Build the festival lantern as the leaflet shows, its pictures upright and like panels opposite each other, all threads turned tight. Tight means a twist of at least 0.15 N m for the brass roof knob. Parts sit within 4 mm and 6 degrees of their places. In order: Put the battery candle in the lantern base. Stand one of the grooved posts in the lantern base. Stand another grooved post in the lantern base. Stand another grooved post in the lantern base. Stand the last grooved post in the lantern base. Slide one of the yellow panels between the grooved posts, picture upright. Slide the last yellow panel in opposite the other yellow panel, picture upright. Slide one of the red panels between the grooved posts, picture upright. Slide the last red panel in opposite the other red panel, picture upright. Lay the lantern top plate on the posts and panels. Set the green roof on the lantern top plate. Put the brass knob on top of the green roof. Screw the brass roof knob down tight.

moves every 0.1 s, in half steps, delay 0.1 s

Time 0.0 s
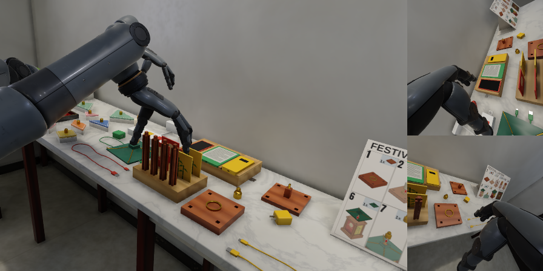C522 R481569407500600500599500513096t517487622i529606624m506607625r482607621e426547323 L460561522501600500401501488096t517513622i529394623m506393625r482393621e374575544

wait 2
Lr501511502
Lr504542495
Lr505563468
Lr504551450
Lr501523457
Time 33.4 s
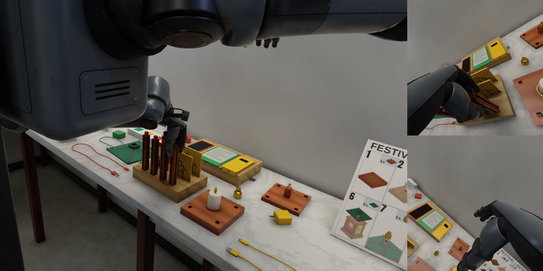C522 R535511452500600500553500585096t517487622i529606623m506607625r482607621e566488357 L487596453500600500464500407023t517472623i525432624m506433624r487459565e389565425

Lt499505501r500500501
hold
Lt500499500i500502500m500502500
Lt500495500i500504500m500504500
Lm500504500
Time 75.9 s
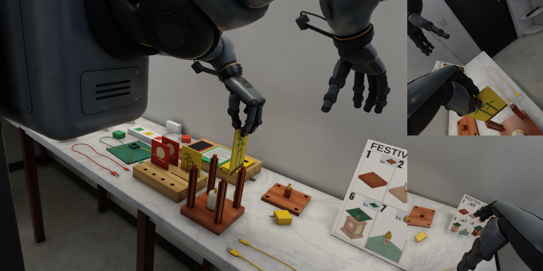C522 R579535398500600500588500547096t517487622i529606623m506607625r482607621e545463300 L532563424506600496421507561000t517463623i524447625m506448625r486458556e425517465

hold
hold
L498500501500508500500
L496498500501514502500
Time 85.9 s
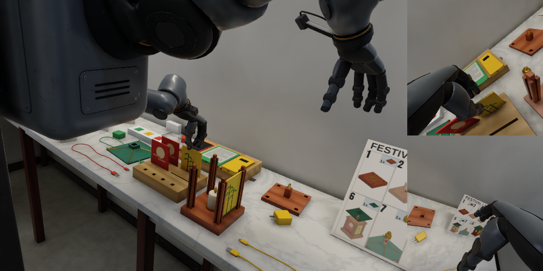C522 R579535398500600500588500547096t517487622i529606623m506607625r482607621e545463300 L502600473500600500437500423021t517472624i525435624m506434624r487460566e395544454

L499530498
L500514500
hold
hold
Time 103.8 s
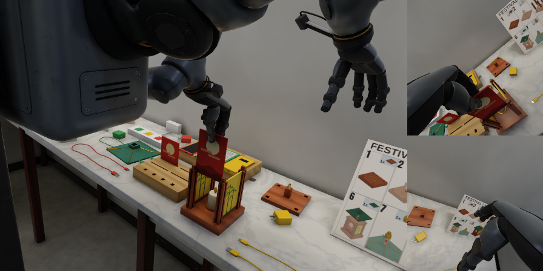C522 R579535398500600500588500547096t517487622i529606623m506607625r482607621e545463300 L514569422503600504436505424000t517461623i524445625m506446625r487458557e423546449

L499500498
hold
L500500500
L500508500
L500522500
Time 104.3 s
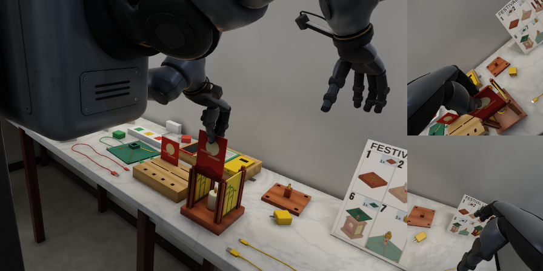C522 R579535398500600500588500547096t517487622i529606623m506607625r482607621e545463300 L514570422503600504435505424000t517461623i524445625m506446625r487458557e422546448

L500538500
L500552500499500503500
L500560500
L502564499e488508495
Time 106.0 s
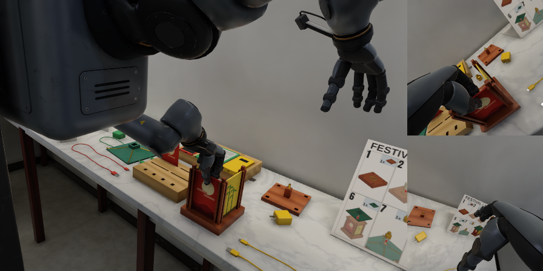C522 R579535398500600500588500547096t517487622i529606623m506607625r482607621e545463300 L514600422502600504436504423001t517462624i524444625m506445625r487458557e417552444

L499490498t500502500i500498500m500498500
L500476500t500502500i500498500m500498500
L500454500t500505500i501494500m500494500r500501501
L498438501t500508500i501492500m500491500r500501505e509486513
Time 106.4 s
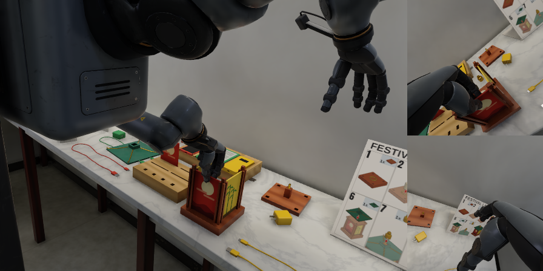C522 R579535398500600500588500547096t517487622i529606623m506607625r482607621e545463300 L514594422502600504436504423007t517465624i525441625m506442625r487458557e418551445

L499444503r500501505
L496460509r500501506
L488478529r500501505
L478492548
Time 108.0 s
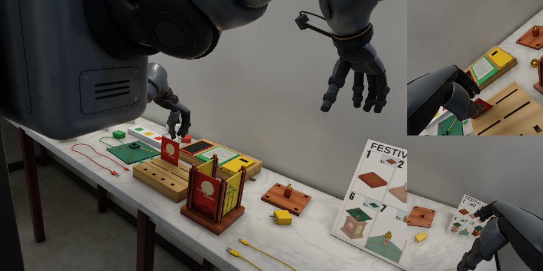C522 R579535398500600500588500547096t517487622i529606623m506607625r482607621e545463300 L485591481500600500436500423021t516472624i525435625m506434625r487460566e379531459

L476506553
L485504532
L494500514
L497500504
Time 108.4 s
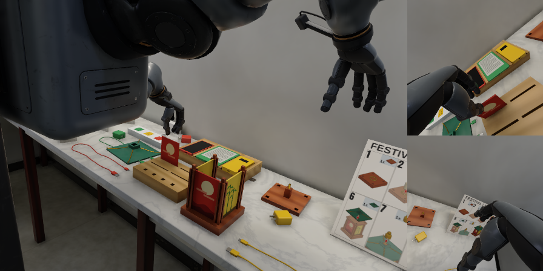C522 R579535398500600500588500547096t517487622i529606623m506607625r482607621e545463300 L481592490500600500436500423021t516472624i525435625m506434625r487460566e377529459

hold
hold
L500510500
L499522498e504504500
L499538498
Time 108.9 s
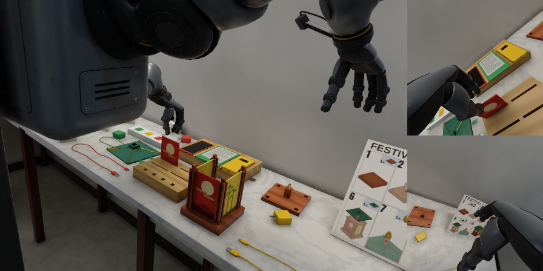C522 R579535398500600500588500547096t517487622i529606623m506607625r482607621e545463300 L481594490500600500437500423021t516472624i525435625m506434625r487460566e377530459

L500548500
L499542498
L501528497
L500512500
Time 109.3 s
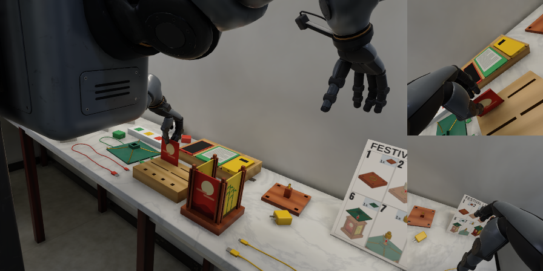C522 R579535398500600500588500547096t517487622i529606623m506607625r482607621e545463300 L481603489500600500437500423021t516472624i525435625m506434625r487460566e378534458

L500504500
hold
hold
Lt500497500i500504500m500503500
Lt500495500i499506500m500505500
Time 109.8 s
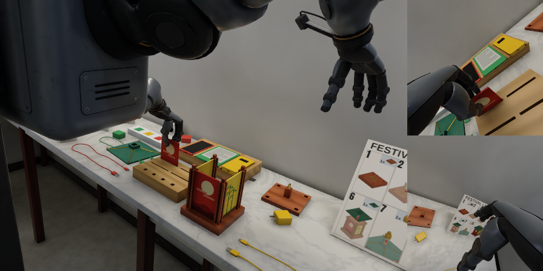C522 R579535398500600500588500547096t517487622i529606623m506607625r482607621e545463300 L481604489500600500437500423019t517471624i525435625m506435625r487460566e378534457

Li499506500m500505500
Lt500495500i499506500m500506500
Lt500496500i499506500m500506500
Lt500496500i499506500m500506500
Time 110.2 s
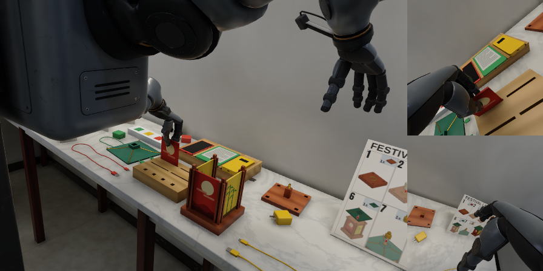C522 R579535398500600500588500547096t517487622i529606623m506607625r482607621e545463300 L481604489500600500437500423006t517465624i524443625m506442625r487460566e378534457

Lt500496500i499506500m500506500
Lt500495500i500502499
Lt501495498i500504498m500502498
Lt502489496i499507497m500504497r500500497
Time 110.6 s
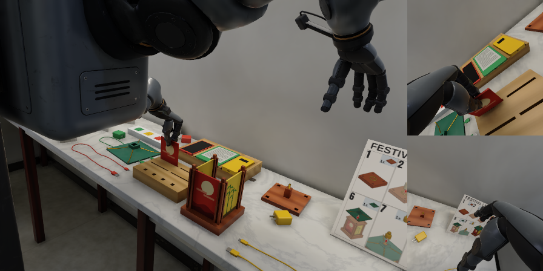C522 R579535398500600500588500547096t517487622i529606623m506607625r482607621e545463300 L482603489500600500437500423001t516464624i524447626m506446625r487460566e378534457

L499500498t502483493i499508496m500506495
L499488498i499507497m500506497r500500497
L499472498t502484494i499507496r500500497
L500446500m500504498r500500497
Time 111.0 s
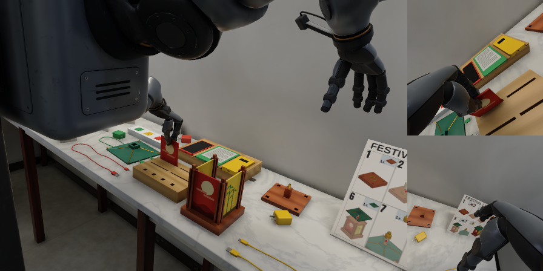C522 R579535398500600500588500547096t517487622i529606623m506607625r482607621e545463300 L482601489500600500436500423000t516463623i524448626m506447624r487460563e378533458

L502430499r500500497
L511430492e502468517
L524438481500502500500t502486495m500506497r500499497
L543444466502502499500
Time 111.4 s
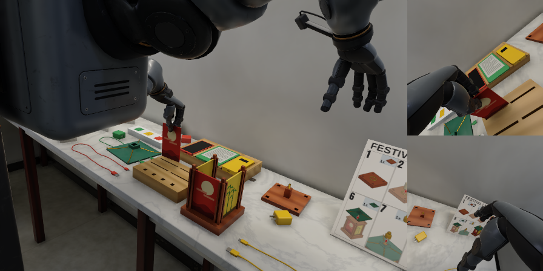C522 R579535398500600500588500547096t517487622i529606623m506607625r482607621e545463300 L484586487500600500436501423000t516462623i524446625m506446624r487460559e378527461

L561446452
L571448445502500499500r500499499
L575448441502502499500e574506513
L574450439503502501500e578502511
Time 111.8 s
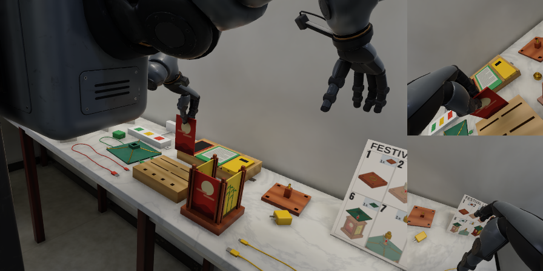C522 R579535398500600500588500547096t517487622i529606623m506607625r482607621e545463300 L499575476501600502436502424000t516462623i524446625m506446624r487458557e391529464

L571450438504502500500e582500507
L570450436e582498502
L569452433e584496497
L566460427501500497500e583498490
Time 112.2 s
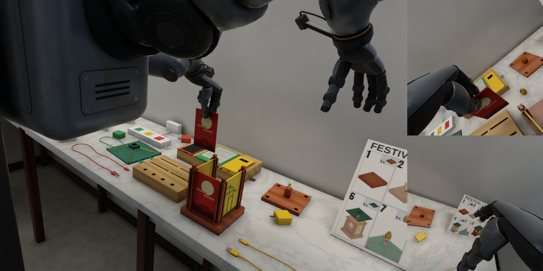C522 R579535398500600500588500547096t517487622i529606623m506607625r482607621e545463300 L514564462501600503435504424000t516462623i524446625m506446624r487458557e410528464

L561472423503502496500e582500484
L555488424504502498500e575502479
L546498429
L530506446
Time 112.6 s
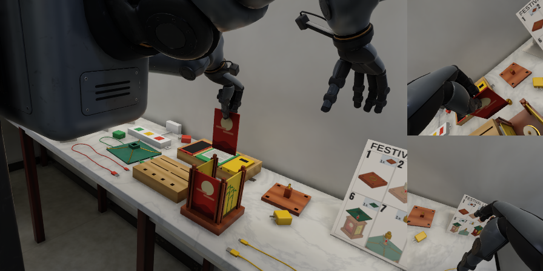C522 R579535398500600500588500547096t517487622i529606623m506607625r482607621e545463300 L527561446503600505434506425000t516462623i524446625m506446624r487458557e426529460

L517508468
L507506487
L501502497
hold
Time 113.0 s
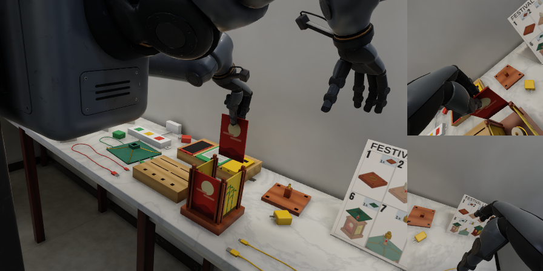C522 R579535398500600500588500547096t517487622i529606623m506607625r482607621e545463300 L529562441503600505435506425000t516462623i524446625m506446624r487458557e430530458

hold
L500500500502496504500
L501500502502492508500
L501500502501494506500
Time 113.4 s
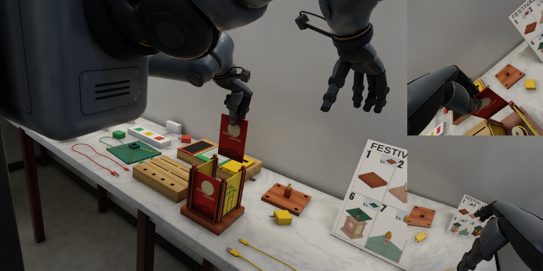C522 R579535398500600500588500547096t517487622i529606623m506607625r482607621e545463300 L529562442500600506437505423000t516462623i524446625m506446624r487458557e431529457

L500502500
L498508501
L498514501
L500518500
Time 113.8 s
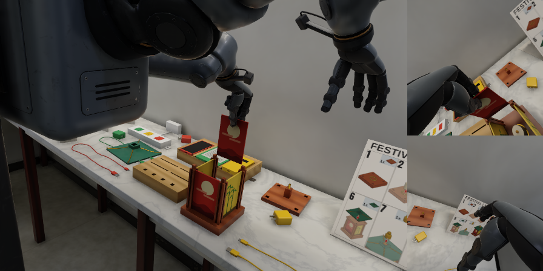C522 R579535398500600500588500547096t517487622i529606623m506607625r482607621e545463300 L529564442499600506437504422000t516462623i524446625m506446624r487458557e432530457

L499518498
L500518500
L500518500
hold
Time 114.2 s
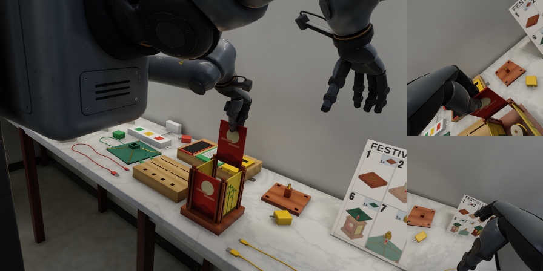C522 R579535398500600500588500547096t517487622i529606623m506607625r482607621e545463300 L529568442499600506437504422000t516462623i524446625m506446624r487458557e431531456

Li499510496m500505498r500499499
L500500500
hold
hold
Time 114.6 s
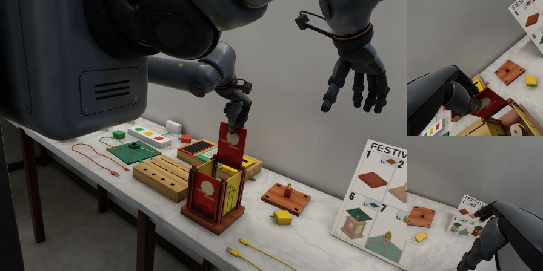C522 R579535398500600500588500547096t517487622i529606623m506607625r482607621e545463300 L529569442499600506437504422000t516462623i524446625m506446624r486457556e431532456

L500510500501498502500
L500522500
L500536500501498502500e500506496
L500550500501498502500e501508493
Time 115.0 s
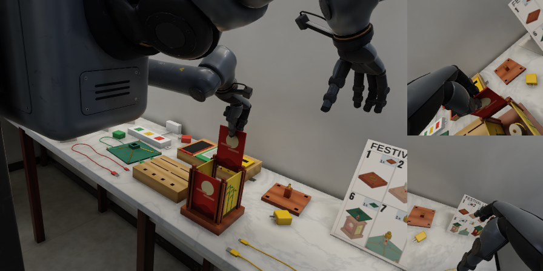C522 R579535398500600500588500547096t517487622i529606623m506607625r482607621e545463300 L529574442497600507438504421000t516462623i524446625m506446624r486457556e431533455

L502560499e499516489
L500566500e496520488
L500566500e496520488
L500564500e498520488
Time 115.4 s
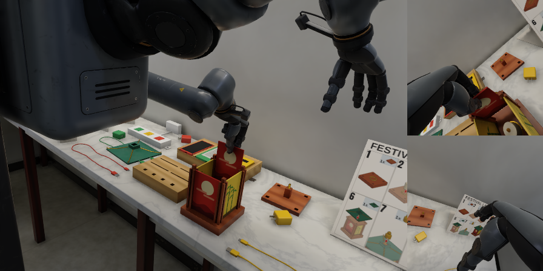C522 R579535398500600500588500547096t517487622i529606623m506607625r482607621e545463300 L530588442497600507439503421000t516462623i524446625m506446624r486457556e431536453

L500558500e498518488
L499546498e499514489
L500532500
L500522500
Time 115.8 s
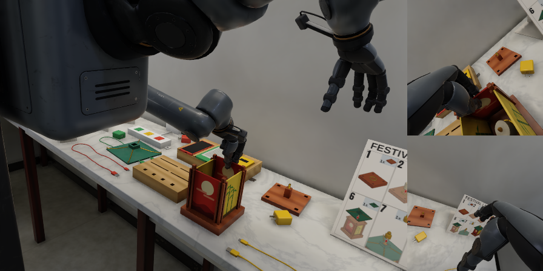C522 R579535398500600500588500547096t517487622i529606623m506607625r482607621e545463300 L530598442497600507439503421000t516462623i524446625m506446624r486457556e431540450

L500512500
hold
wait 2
Rr501492501
Rr503463497
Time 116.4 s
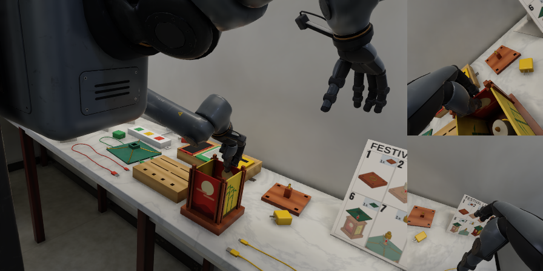C522 R579535398500600500588500547096t517487622i529606623m506607625r482607621e545463300 L530600442497600507439504421000t516462623i524446625m506446624r486457556e431540450

Rr505438472
Rr504447451
Rr501474456
Rr500494476
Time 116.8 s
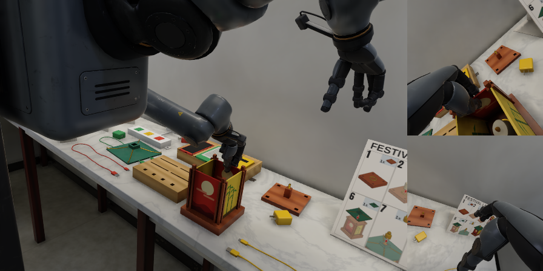C522 R579535398500600500588500547096t517487622i529606623m506607625r487541584e545463300 L530600442497600507439503421000t516462623i524446625m506446624r486457556e431540450

Rr500498492
Rr500500495
R501504506t500505502i499495501m500494500r500501496 Lt501493498i500505498m500503499
R501508515500498500500t500511502i499489501m500489500 L500500500502498499500t501500500i500501500m500501500
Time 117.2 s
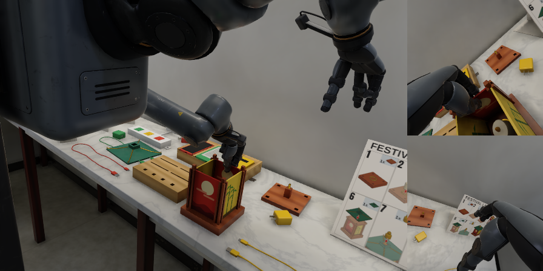C522 R579535398500600500588500547096t517487622i529606624m506607625r487539569e546463301 L530600442497600507439504421000t516462623i524446625m506446624r486457556e431540450

R502524530500494500500t500511502i499489501m500488500 L500500500t500501500i500499500m500499500
R504548547500490500500t500510500i499488500m500488500 Lt500501500i500498500m500498500
R507568562500488500500t500510500i499489500m500488500 L500494500t500501500i500498500m500497500
R508578568500486500500t500510500i499489500m500488500 L501482502t500502500i500497500m500497500
